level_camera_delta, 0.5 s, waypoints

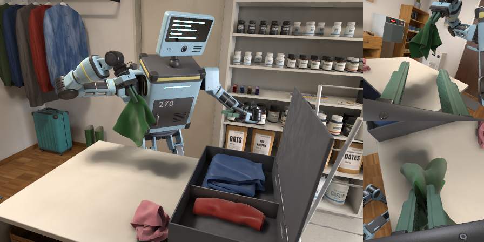R -202 299 1077, 47 86 -18, -32 -2 -95, 11. L 260 403 1235, -91 -14 -39, -39 -1 92, 40. Base. Camera 1467, 1 35 94, 100 -4 0

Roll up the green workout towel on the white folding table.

R561500484499488500496 L500500500500500500500 B487487445
